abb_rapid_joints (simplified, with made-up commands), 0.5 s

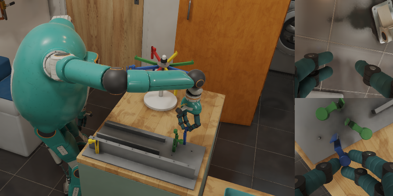R joints 103 81 -96 72 -71 82 68, 525 -465 998, 0 0 -100, -54 84 0, 3, tips 0 -12 145, 12 14 147, -12 3 144. L joints 17 39 -89 58 -148 18 -47, 67 331 372, -7 -6 -100, -36 -93 8, 30, tips 0 24 146, 12 -23 147, -12 -23 147. Torso joints 469. Base. Camera 132 -1375 1829, 19 79 -58, 98 -20 5
T_ROB_R: MoveAbsJ [102.7,80.8,-96.0,71.9,-71.2,82.4,67.5], v10, fine, tool0;
T_ROB_R: g_MoveTo 3.4;
T_ROB_R: Set_thumb [0.0,-12.2,145.1];
T_ROB_R: Set_index [11.5,13.8,147.3];
T_ROB_R: Set_middle [-11.5,2.8,144.4];
T_ROB_L: MoveAbsJ [17.2,38.8,-88.7,57.7,-148.1,17.9,-47.5], v10, fine, tool0;
T_ROB_L: g_MoveTo 29.7;
T_ROB_L: Set_thumb [0.0,24.0,145.8];
T_ROB_L: Set_index [11.5,-22.7,146.7];
T_ROB_L: Set_middle [-11.5,-22.7,146.7];
Set_torso [469.0];
Set_base [0.0,0.0,0.0];

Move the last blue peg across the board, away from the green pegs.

T_ROB_R: MoveAbsJ [110.0,87.1,-93.3,66.4,-70.1,96.4,70.3], v300, fine, tool0;
T_ROB_R: g_MoveTo 0.0;
T_ROB_R: Set_thumb [0.0,-8.2,143.4];
T_ROB_R: Set_index [11.5,4.5,143.6];
T_ROB_R: Set_middle [-11.5,4.3,144.9];
T_ROB_L: MoveAbsJ [17.1,38.8,-88.7,57.7,-148.2,18.0,-47.4], v10, fine, tool0;
T_ROB_L: g_MoveTo 30.5;
T_ROB_L: Set_index [11.5,-22.6,147.0];
T_ROB_L: Set_middle [-11.5,-22.6,147.0];
